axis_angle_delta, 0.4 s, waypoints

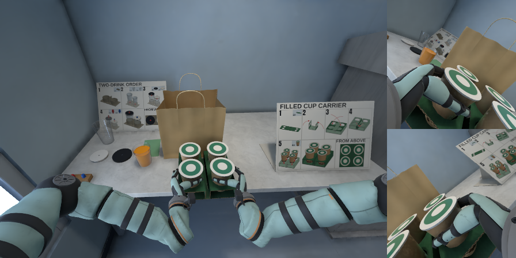R 590 -72 87, 66 74 -16, 75 -67 0, 76, tips 12 -8 104, 17 81 106, 2 79 106. L 576 51 90, 82 -55 -16, -56 -83 -1, 76, tips 13 7 104, 17 -83 106, 3 -80 106. Base. Head 4 22. Camera 203 6 548, 82 6 -57, 7 -100 -2

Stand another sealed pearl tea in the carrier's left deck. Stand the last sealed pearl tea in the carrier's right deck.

right position: 0.0 0.0 -0.1; rotation: 0.01 0.97 -0.26 0.2; gripper: 8.1; thumb: 0.0 -0.2 0.0; index: 0.0 0.3 0.0; middle: 0.0 0.7 0.0
left position: 0.0 0.0 -0.1; rotation: 0.33 0.94 0.01 0.2; gripper: 8.1; thumb: 0.0 0.3 0.0; index: 0.0 -0.4 0.0; middle: 0.0 -0.7 0.0
base: 0.0 0.0 0.0
head: -0.2 0.0
